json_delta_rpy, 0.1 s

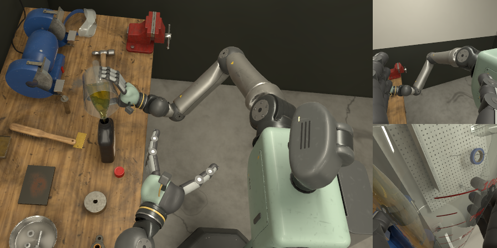R 618 -437 280, 93 -3 37, -36 -29 89, 101, tips 0 -61 145, 23 59 147, 0 58 147, -23 58 147. L 347 -30 588, -38 -92 -7, -92 39 -8, 126, tips 0 76 145, 23 -74 147, 0 -74 147, -23 -74 147. Camera 424 362 1335, -9 -53 -84, -99 -2 12

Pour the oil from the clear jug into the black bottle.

{"right": {"position": {"x": -0.1, "y": 0.3, "z": 0.8}, "rotation": {"roll": -0.5, "pitch": 0.0, "yaw": 0.0}, "grip": 0.69}}
